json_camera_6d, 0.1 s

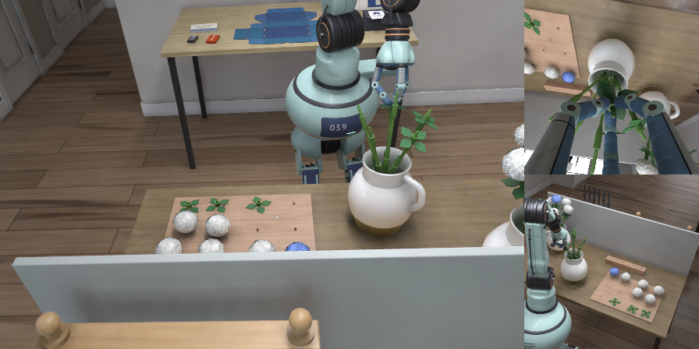R 338 -193 1135, 0 96 28, 91 11 -40, 9, tips 0 -11 145, 12 6 144, -13 5 145. Base. Camera 930, -6 -78 -63
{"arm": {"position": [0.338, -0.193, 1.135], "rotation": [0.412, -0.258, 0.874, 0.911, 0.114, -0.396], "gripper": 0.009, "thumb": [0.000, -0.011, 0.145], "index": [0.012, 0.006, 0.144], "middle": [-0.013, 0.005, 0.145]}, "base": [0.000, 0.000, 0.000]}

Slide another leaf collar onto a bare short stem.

{"arm": {"position": [0.339, -0.193, 1.136], "rotation": [0.412, -0.258, 0.874, 0.911, 0.114, -0.396], "gripper": 0.000, "thumb": [0.000, -0.010, 0.144], "index": [0.010, 0.005, 0.143], "middle": [-0.011, 0.004, 0.143]}, "base": [0.000, 0.000, 0.000]}
